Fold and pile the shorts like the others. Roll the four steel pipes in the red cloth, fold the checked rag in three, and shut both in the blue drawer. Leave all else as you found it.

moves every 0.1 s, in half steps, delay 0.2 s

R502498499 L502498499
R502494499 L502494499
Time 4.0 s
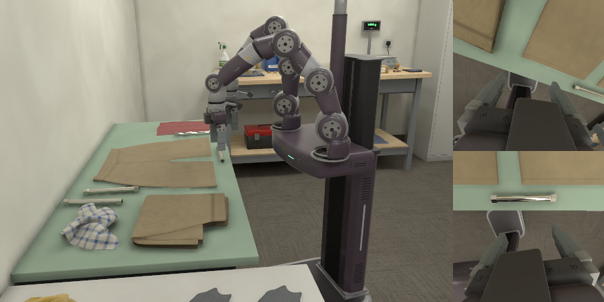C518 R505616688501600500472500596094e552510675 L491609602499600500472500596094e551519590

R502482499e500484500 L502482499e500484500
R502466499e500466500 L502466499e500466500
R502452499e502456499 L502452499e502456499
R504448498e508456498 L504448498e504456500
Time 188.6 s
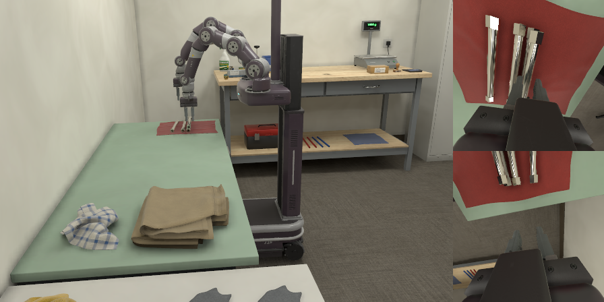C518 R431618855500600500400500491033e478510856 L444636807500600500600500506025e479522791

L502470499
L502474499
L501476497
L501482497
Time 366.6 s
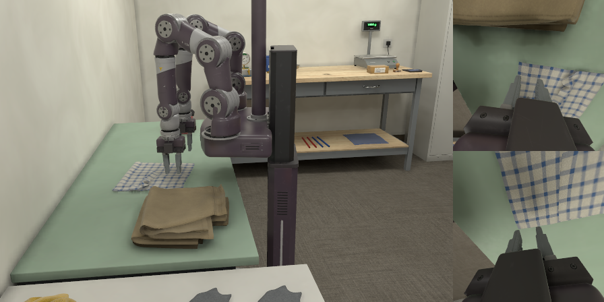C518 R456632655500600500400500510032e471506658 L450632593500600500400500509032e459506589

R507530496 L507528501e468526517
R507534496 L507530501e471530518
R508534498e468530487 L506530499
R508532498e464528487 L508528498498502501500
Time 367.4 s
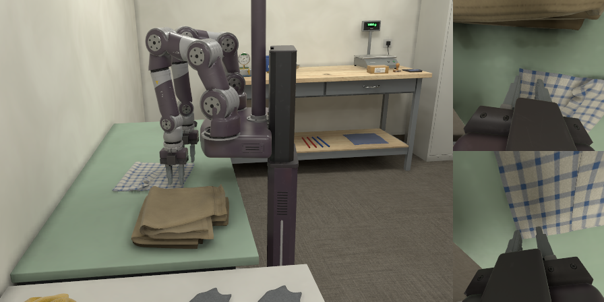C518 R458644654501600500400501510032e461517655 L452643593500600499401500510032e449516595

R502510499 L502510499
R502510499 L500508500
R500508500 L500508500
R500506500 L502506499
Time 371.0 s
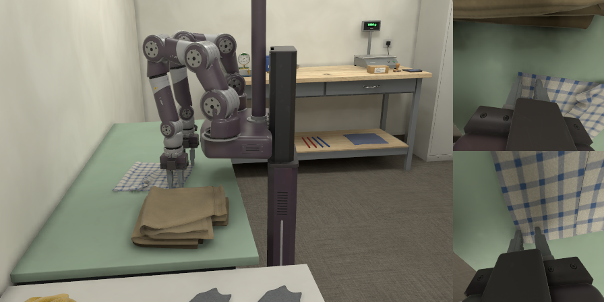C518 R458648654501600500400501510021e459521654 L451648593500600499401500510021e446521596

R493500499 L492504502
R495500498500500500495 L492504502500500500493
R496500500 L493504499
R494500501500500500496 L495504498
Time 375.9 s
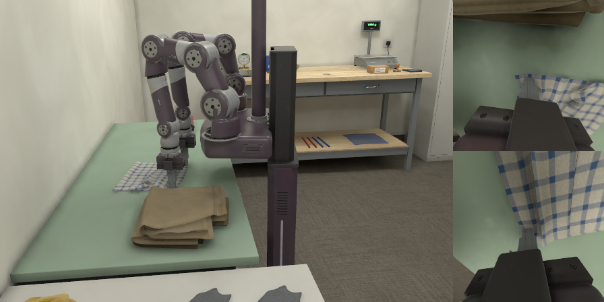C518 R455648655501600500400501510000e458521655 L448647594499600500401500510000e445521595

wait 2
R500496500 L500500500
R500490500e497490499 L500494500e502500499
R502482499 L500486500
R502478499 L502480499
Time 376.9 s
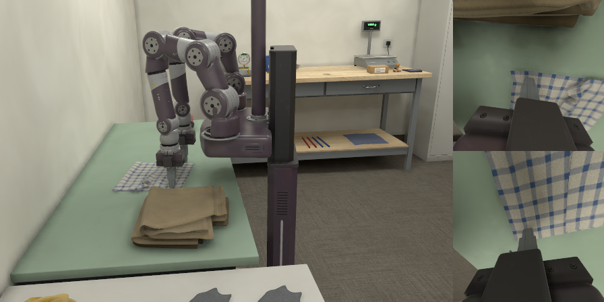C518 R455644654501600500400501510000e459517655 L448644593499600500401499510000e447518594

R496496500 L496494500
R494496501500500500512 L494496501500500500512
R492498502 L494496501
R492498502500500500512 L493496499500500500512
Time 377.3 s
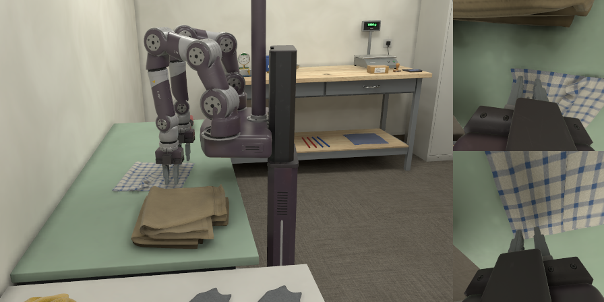C518 R454642654501600500400501510024e460516656 L447642594500600500401500510023e448516594

R494498501 L493496499
R496498500500500500512 L494496501500500500512
R496498500 L496498502
L498498501
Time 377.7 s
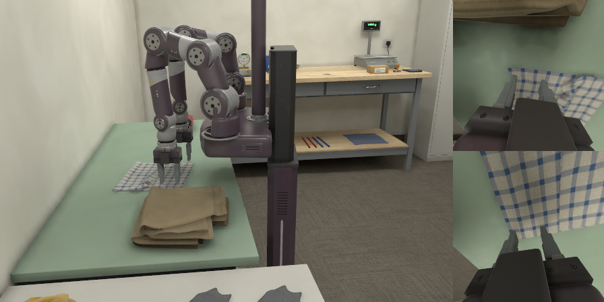C518 R452642655501600500400501510048e459515656 L445642594500600500401500510047e448515593

hold
R500498500
hold
hold
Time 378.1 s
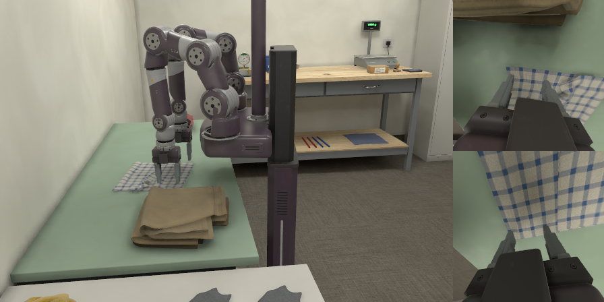C518 R451642655501600500400501510060e459515656 L445641594500600500401500510059e448515593

R502500499
L500500500
R504500500e510502502 L502500499e496502502
R506500499e512504501 L506502499e496502502
R509502500501500502497 L509504500500500500497e501506502
R513506500 L512506501
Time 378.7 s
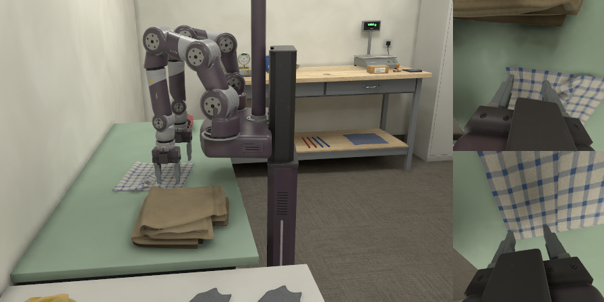C518 R451642655501600500400501510060e460516657 L445642594500600500401500510059e447515593

R517510498500500500496 L515510499500500500497
R517510498 L514510497
R515510499 L512510498
R511508499 L511510499
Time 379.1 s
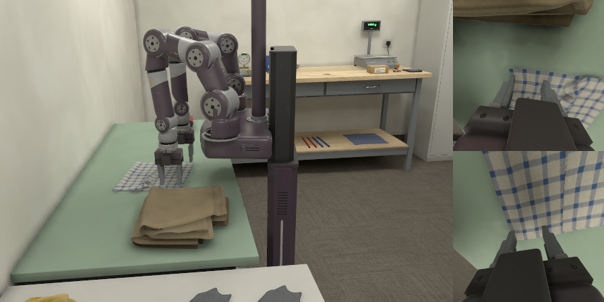C518 R454644654501600500400501510055e461517656 L447644594500600500401500510055e447517594

R509506500 L508510498
R504506500 L504508500
R502506499 L503506501
R500506500 L500506500
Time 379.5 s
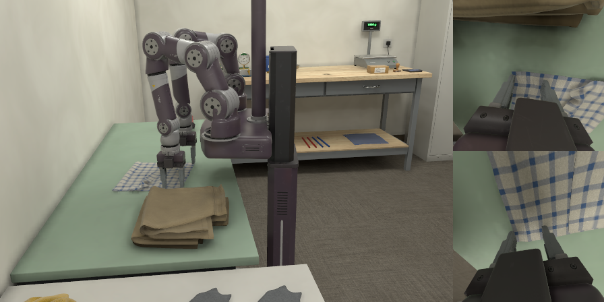C518 R456646654501600500400501510055e460519655 L449646593500600500401500510055e446519595

R502506499 L500506500
R503506501 L502504499
R503504501 L502502499
R502502499 L502502499500500500497
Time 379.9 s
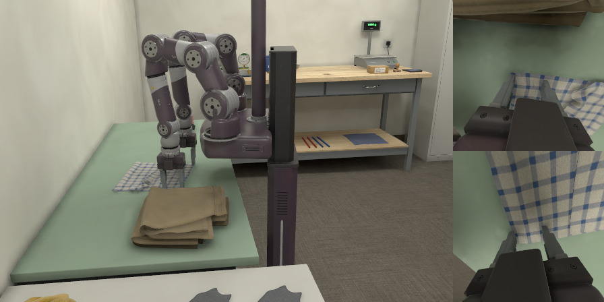C518 R456647654501600500400501510055e459520655 L449647594500600500401500510055e445521595

L502504499500500500496
R500500500500500500497
hold
hold
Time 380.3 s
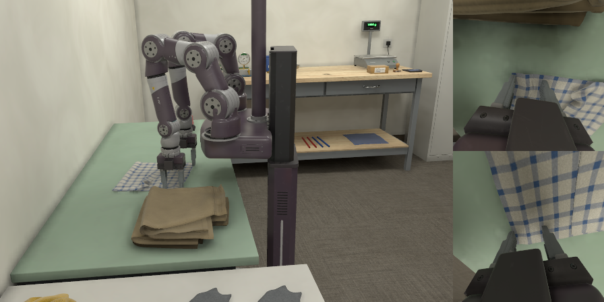C518 R456648654501600500400501510054e458521655 L448648594499600500401499510052e445521595

hold
L504502498499500498503
hold
R502498499500500500503
L502502499500500500497
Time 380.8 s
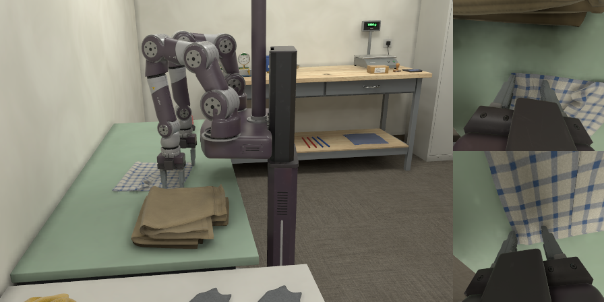C518 R456648654501600500400501510052e458521655 L449648594500600500401500510055e445521595

R500500500
R500500500500500500497
hold
R500500500501500502492 L503502501502500499496
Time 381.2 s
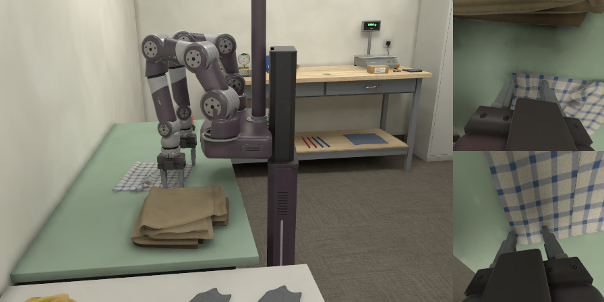C518 R456648654501600500400501510055e458521655 L449648594499600500401499510052e445521595

R497500499 L500502500
R497498499500500500494 L496502500500500500493
R494500501e494500501 L494502501
R494500501500500500494e492500502 L494502501499500498494
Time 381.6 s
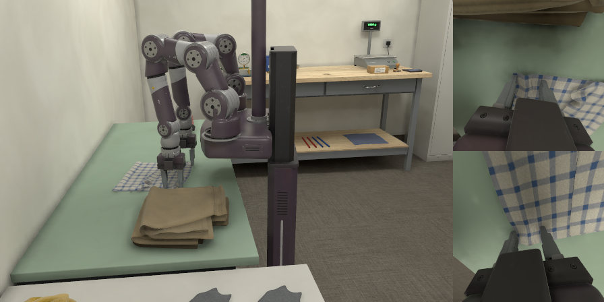C518 R456648654500600500400500510041e458521655 L448648594499600500401499510041e445521595

R494500501e488500499 L493502499e497502499
R496500500500500500494e491500500 L493504499500500500495
R496498500e491500500 L494504501e499506498
R494500501500500500494e496500502 L494504501500500500494e496504497
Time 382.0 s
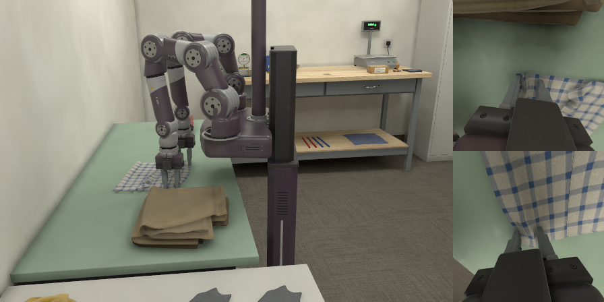C518 R454648655501600500400501510029e457521655 L447648594500600500401500510029e444521595

R493500499e499500503 L491504500e495504498
R493498499500500500494e499500503 L493504499500500500494e495504498
R494500501 L494504501e493504499
R494500501500500500494 L494504501500500500493
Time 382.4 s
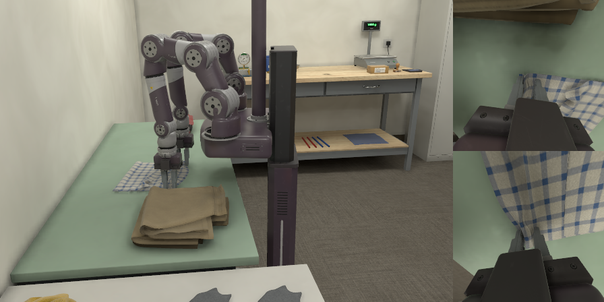C518 R453648655501600500400501510017e456521655 L445648594500600500401500510018e444521594

R493500499 L494504501
R493500499501500502494 L494502501500500500496
R494500501 L493504499
R496500500500500500500 L493504499
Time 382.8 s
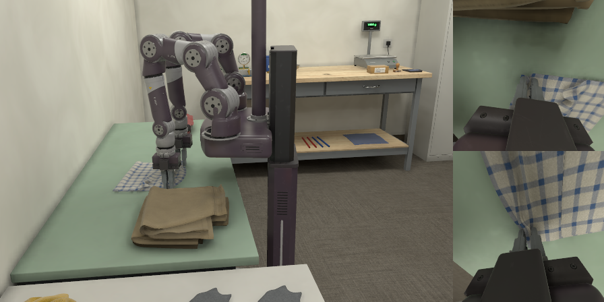C518 R451648655501600500400501510012e455521655 L444647594500600500401500510005e444521594

L496504500
R497500499
R500500500500500500504
R500500500500500500490 L500504500500500500495
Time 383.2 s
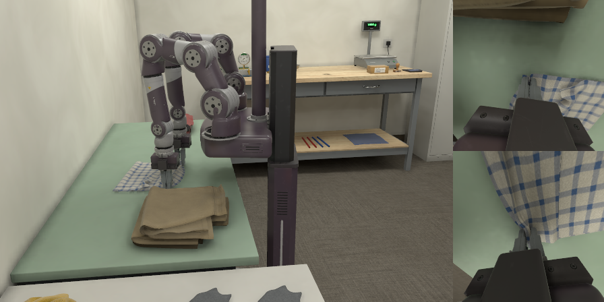C518 R450648655501600500400501510012e455521656 L443648594500600500401500510005e444521594

hold
hold
hold
hold
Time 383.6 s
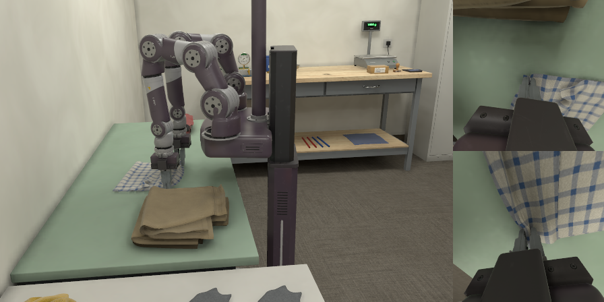C518 R450648655501600500400501510012e455521656 L443647594500600500400500510003e443521594

hold
hold
hold
hold
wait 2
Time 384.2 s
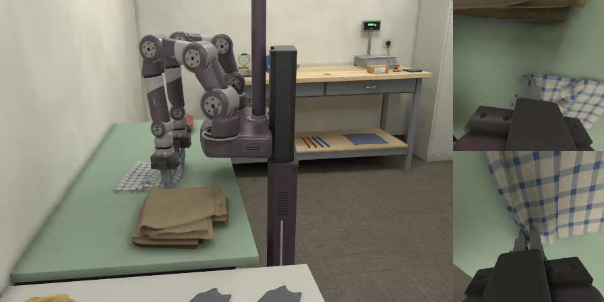C518 R450648655501600500400501510012e455521656 L443647594500600500401500510003e443521594

hold
hold
hold
hold
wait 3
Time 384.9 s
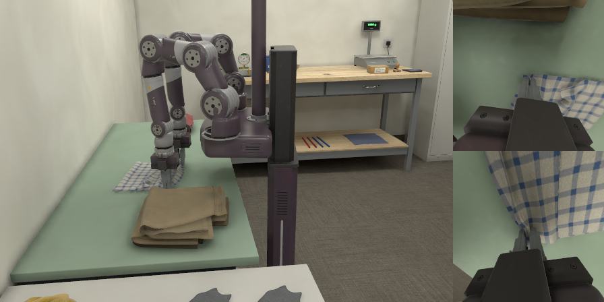C518 R450648655501600500400501510012e455521656 L443647594500600500401500510003e443521594

hold
hold
hold
hold
hold
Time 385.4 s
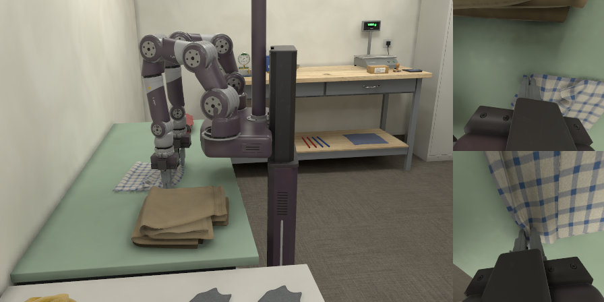C518 R450648655501600500400501510012e455521656 L443647594500600500401500510003e443521594

hold
hold
hold
hold
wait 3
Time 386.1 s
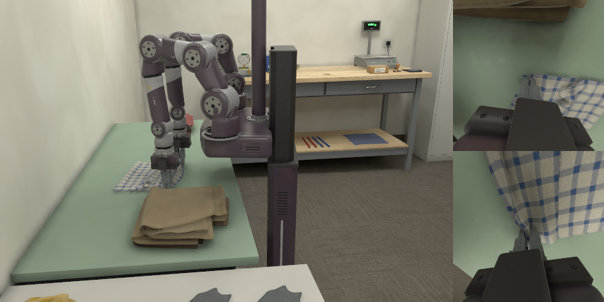C518 R450648655501600500400501510012e455521656 L443647594500600500401500510003e443521594

hold
hold
hold
hold
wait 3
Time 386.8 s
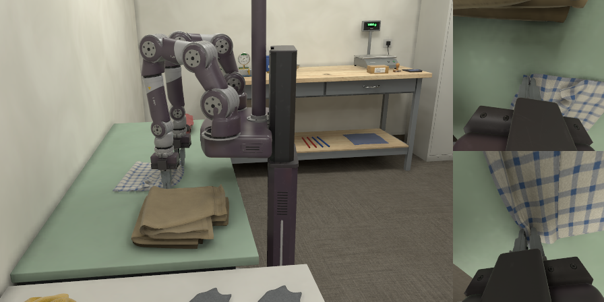C518 R450648655501600500400501510012e455521656 L443647594500600500401500510003e443521594

hold
hold
hold
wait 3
Le504504495
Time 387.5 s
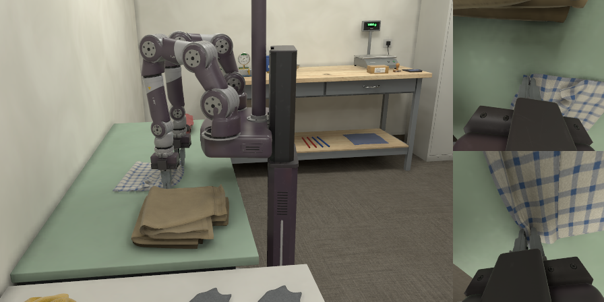C518 R450648655501600500400501510012e455521656 L443647594500600500401500510003e443521594

Re486500498 Le519506490
Le530506484
Le531506486
Le526506489
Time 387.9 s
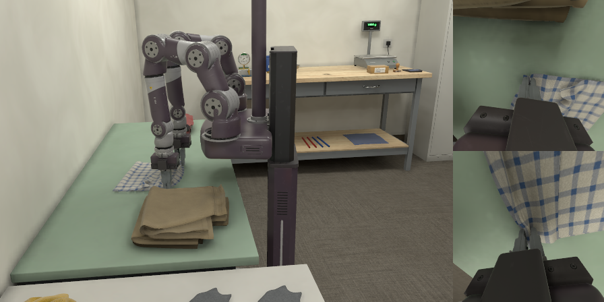C518 R450648655501600500400501510012e454521656 L443647594500600500401500510003e446521593

Le524506490
L499504498
Le526506489
Re521502505 Le526506489
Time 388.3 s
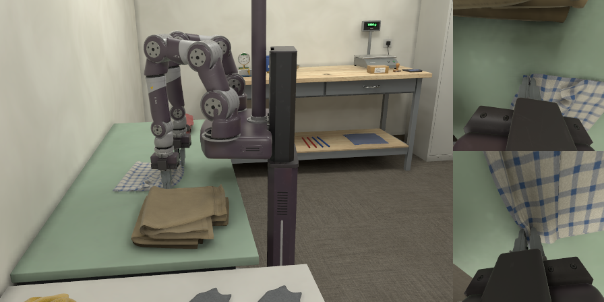C518 R450648655501600500400501510012e453521655 L443648594500600500401500510003e447521592

Re531502507 Le520506492
Le519506493
Le519506493
Le519506493
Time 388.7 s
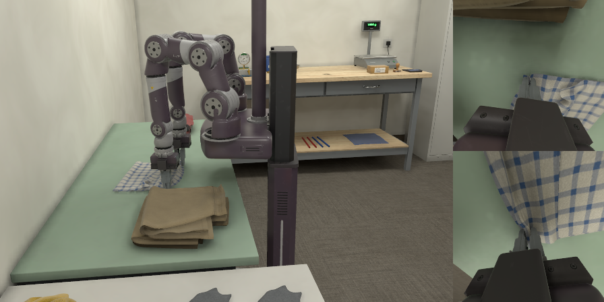C518 R450648655501600500400501510012e457521656 L443647594500600500400500510003e448521592

R500498500 L500502500
R500496500 L500500500
R498492501 L498496501
R496486502 L496488500e513492491
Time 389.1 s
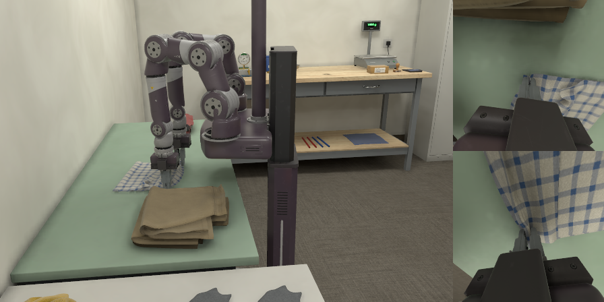C518 R450648655501600500400501510012e457521656 L443647594500600500401500510003e448521592

R496480500499500498500e499482503 L496482500501500497500e511484490
R496478500 L496478500
R494478501499502498500 L496476500501500497500
R492480502498502496500 L494478501501500497500
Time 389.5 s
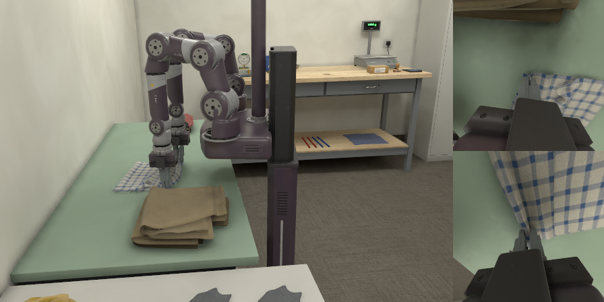C518 R449644655501600500400501510012e457519657 L442645594501600500401501510003e450519591

R489478501500500496500 L492478502500500496500
R489480501 L489480501
R489480501500500496500 L488482499500500496500
R487480500500500496500 L487480500500500496500
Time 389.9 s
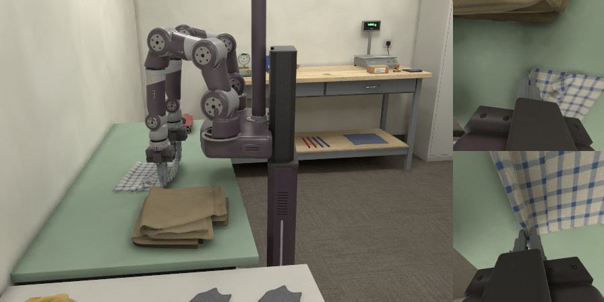C518 R446640655504600500401504510012e459515658 L440640595504600500401504510003e451516589

R485480501500500496500 L486480503499500494500
R483482502499500494500 L481480503499500494500
R481482503499500494500 L480484501499500494500
R481486503499500494500 L480488501499500494500
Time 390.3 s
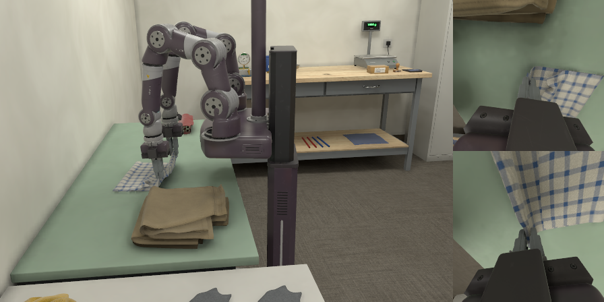C518 R443636656507600499401507510012e460513659 L436636595508600500401507510003e452513588

R480490501501500493500 L480490501499500494500
R479494502501500493500 L479494502499500494500
R477496503499500494500 L478496500499500494500
R477498503499500494500 L476498501499500494500
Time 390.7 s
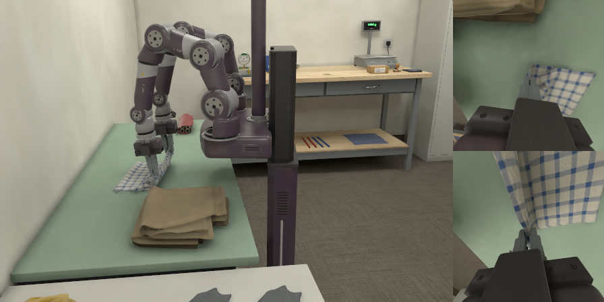C518 R439633656513599499401513510012e458512660 L432634595512599499401512510003e450513588

R476498501499500494500 L475498504499500494500
R476498501499500494500 L475498504501500493500
R474498502499500494500 L476498501501500493500
R475498504499500494500 L476498501499500494500
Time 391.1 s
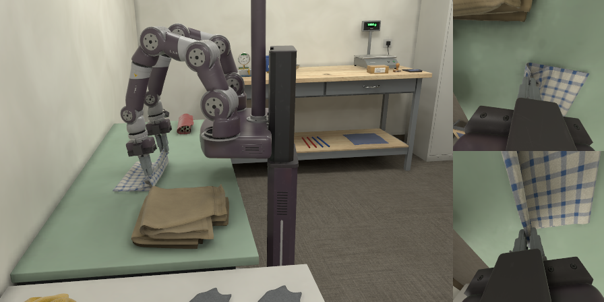C518 R433633657518598498402518510012e454514661 L426633596517598498402518510003e446515588

R477498503500500496500 L479500502499502494500
R479500502502500495500 L479502502499500494500
R480504501501500493500 L479504502499500494500
R479508502499500494500 L479508502499500494500
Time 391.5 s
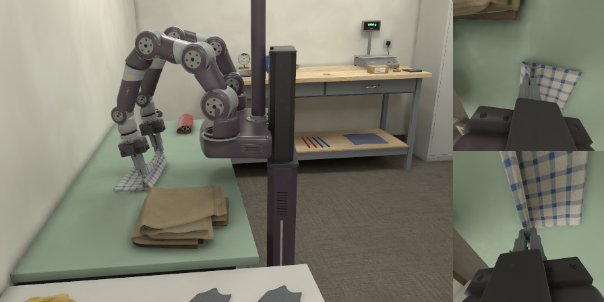C518 R427633658522597498403522510012e450517662 L421633596523597498403523510003e442518588

R479512502499500494500 L479512502499500494500
R480514501500500496500 L480514501500500496500
R482516500500500496500 L482514500500500496500
R485514501498500496500 L485514501500500496500
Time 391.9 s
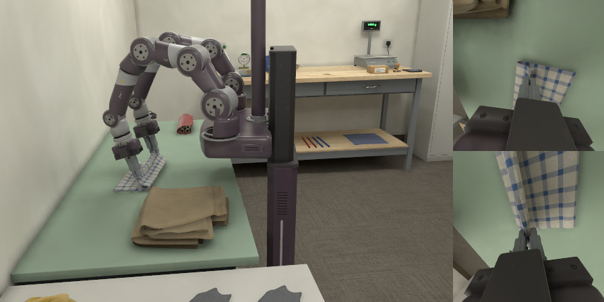C518 R422635658528596497404528510012e445521662 L415635597527596497404527510003e437522588

R488514502498500496500 L488514502500500496500
R489514501 L489514501
R491514500501500497500 L491514500501500497500
R491512500501500497500 L492514502500500496500
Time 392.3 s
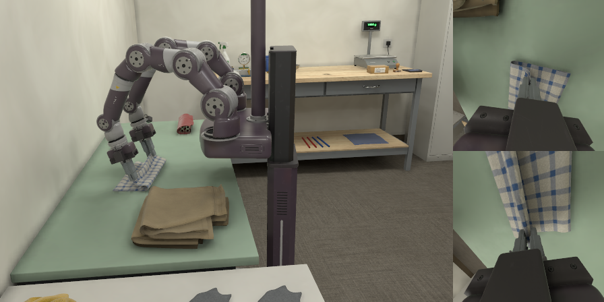C518 R419639658531595496405531510012e441527663 L412639597531595497405531510003e433528589

R494512501501500497500 L494512501
R496510500499500498500 L496510500499500498500
R498506501499500498500 L498506501
Re475492500 Le475494504
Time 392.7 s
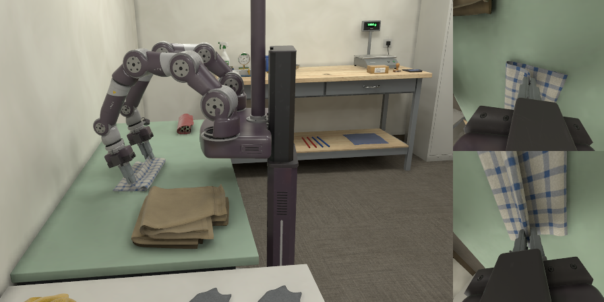C518 R417642659533594497406533510012e438531663 L410642597533594497406533510003e431532589

hold
Re478492498 Le479488504
R502498499
hold
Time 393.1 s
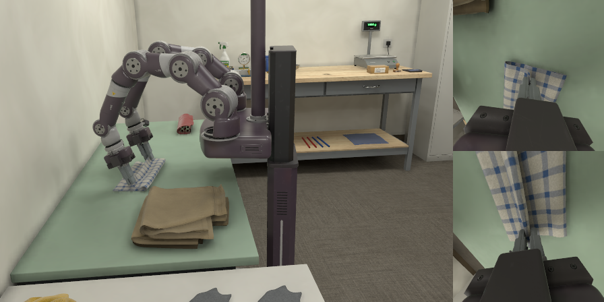C518 R416643659534594497406534509012e435530663 L409643598533594497406534510003e430533589

Re488496499 Le485498501
L502498499
Le485498501
Le485498501
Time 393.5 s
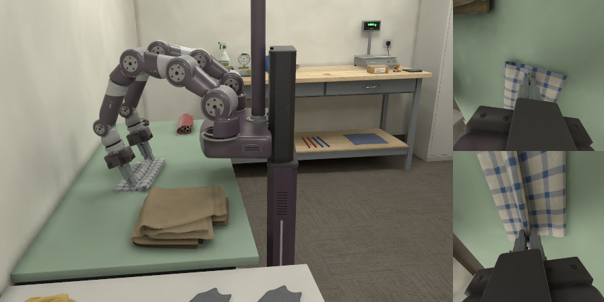C518 R417642659534594497406534509012e434530662 L410643598533594497406534510003e428531590

hold
hold
R500500500501500502504 L500500500501500502510
R498500501500500504510 L500500500500500504500
R497502499500500509500 L498502501500500509500
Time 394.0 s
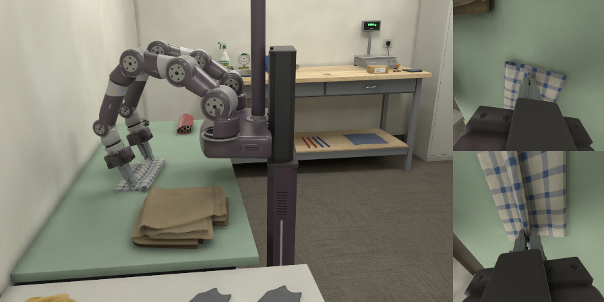C518 R416643659534594497406534510012e434529662 L410643598533594497406533510004e428531590

R496502500500500513500 L496502500502500512505
R494502501502500517500 L493502499502500517500
R491502500503500519503 L491504500501500520506
R491502500503500519500 L492502502500500518500
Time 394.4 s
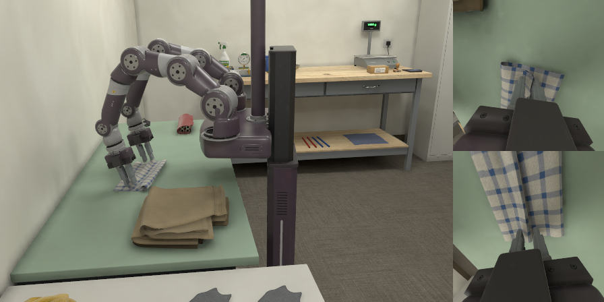C518 R415643659526596497404527510022e435528662 L408643598526596498404526510018e428530590

R489502501500500518505 L492500502502500517506
R488500502500500518500 L489500501502500517500
R488498502502500517505 L487500500502500517505
R488498502502500517500 L485498501500500518500
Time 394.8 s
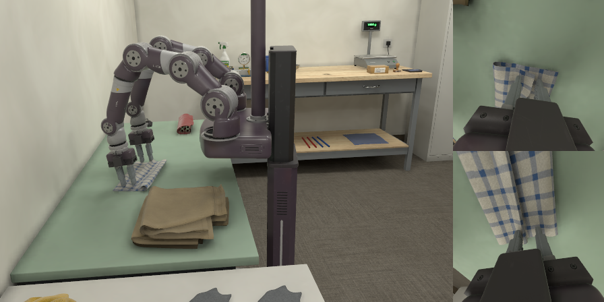C518 R413644659513599498401513510030e437525662 L406644598513599499401513510030e431527590

R485498501501500520505 L485498501501500520505
R483498502501502520500 L483498502503500519500
R482496500502500517506 L483498502502500517505
R482498500501500515500 L483498502501500515500
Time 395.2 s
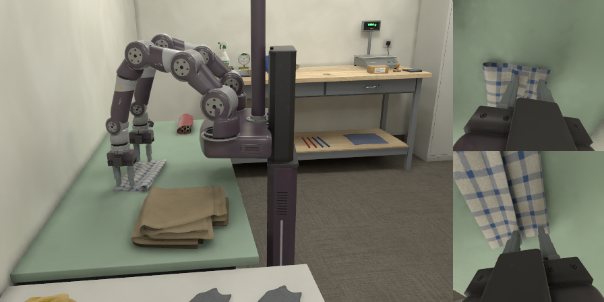C518 R410644659500600500401500510039e438523661 L403644598500600500401500510040e432525590

R483498502502500512500 L483498502500500513500
R485498501501500511500 L483498502501500511500
R485498501500500509500 L485498501502500508500
R485498501501500506500 L485498501501500506500
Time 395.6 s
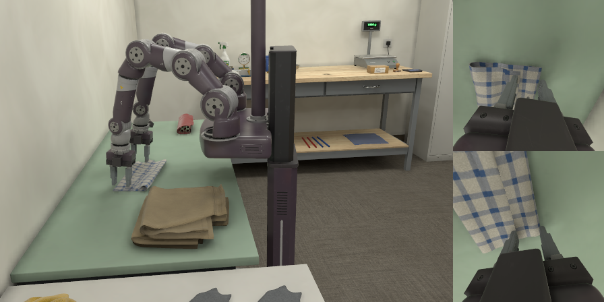C518 R405644660490599501401489510045e439523661 L398644599489599501401489510045e433525590

R485496501501500506500 L485498501499500507500
R485496501501500506500 L485496501499500507500
R483496502501500506500 L485496501501500506500
R483496502501500506500 L485498501501500506500
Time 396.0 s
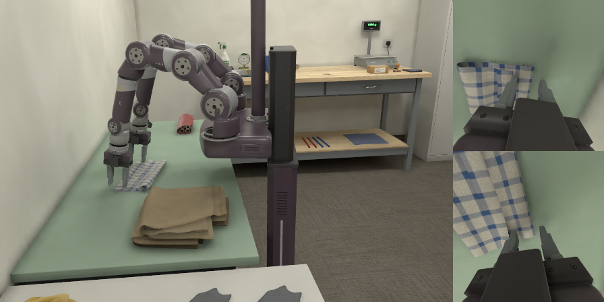C518 R402644660485599502402485510045e439523661 L395644599484599502402484510045e433525590

R486498503500500504500 L485498501500500504500
R488498502500500504500 L485496501500500504500
R487498500500500504500 L485496501
R487496500 L487498500
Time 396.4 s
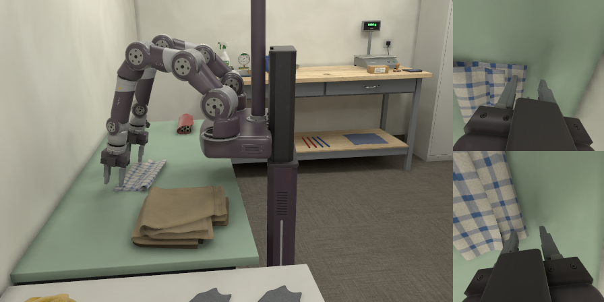C518 R398644661481598502402481510045e439524661 L391644600481598502402481510045e433526590

R488496502 L489498501501500502500
R488494502 L488494502
R487490500 L488490502
R488486499 L487486500
